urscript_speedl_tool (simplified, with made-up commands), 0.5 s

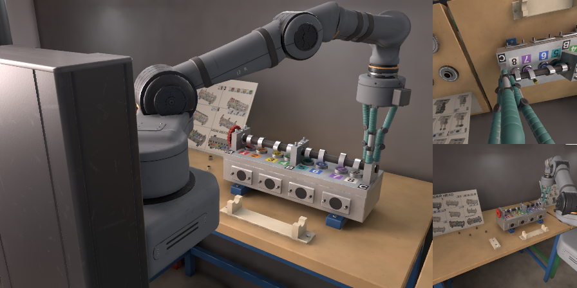R 381 353 878, 0 100 0, -100 0 9, 12. Base. Camera 1359, 0 34 94, 100 0 0

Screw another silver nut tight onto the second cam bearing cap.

speedl(in_tool([0.000, 0.000, -0.002, 0.00, 0.00, 0.00]), a=5)
rq_move(201)
set_base([0.000, 0.000, 0.000])
